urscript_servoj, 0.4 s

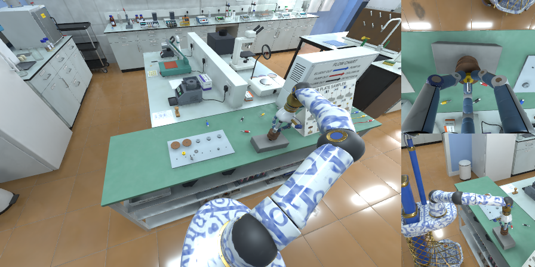R joints 64 62 63 62 -50 80 -82, 545 -340 139, 4 4 -100, 33 94 5, 14, tips 0 -14 146, 12 7 146, -15 8 148. Torso joints 509. Base. Camera 19 142 732, 67 -7 -74, -10 -99 0
servoj([1.1157, 1.0835, 1.1019, 1.0864, -0.8705, 1.4048, -1.4304])
rq_move(230)
set_thumb([0.000, -0.014, 0.146])
set_index([0.012, 0.007, 0.146])
set_middle([-0.015, 0.008, 0.148])
set_torso([0.509])
set_base([0.000, 0.000, 0.0000])

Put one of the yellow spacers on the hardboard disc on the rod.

servoj([1.1173, 1.0881, 1.0977, 1.0934, -0.8729, 1.3937, -1.4279])
rq_move(255)
set_thumb([0.001, -0.006, 0.142])
set_index([0.001, 0.000, 0.140])
set_middle([-0.005, 0.002, 0.143])
